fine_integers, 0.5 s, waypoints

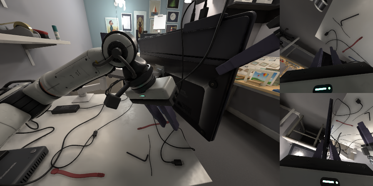R 459 -202 351, 72 21 -66, -42 89 -18, 24. L 401 -55 178, 15 -49 -86, 54 77 -34, 32. Base. Head 7 26. Camera 161 11 402, 89 11 -44, 12 -99 0
45860,-20162,35101,-5921,22151,176,2386,40094,-5538,17842,7417,26741,-6498,3227,0,0,0,1219,4506

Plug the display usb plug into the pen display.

45822,-20135,35176,-5933,22143,151,0,37861,-7004,10114,15311,23803,-3956,3227,-16,0,2,1216,4508
